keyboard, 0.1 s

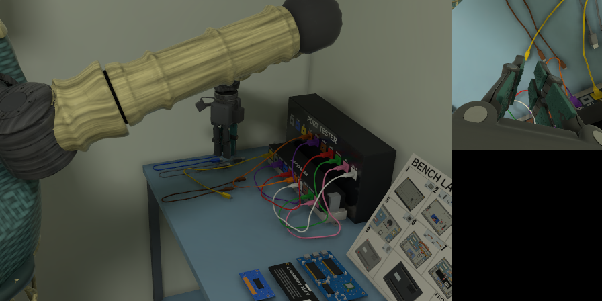R 9 705 1408, 0 100 0, 47 1 88, 18. Base. Camera 862, 1 45 89, 100 -2 0

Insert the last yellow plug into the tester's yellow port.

> a2 f23 w2 e1
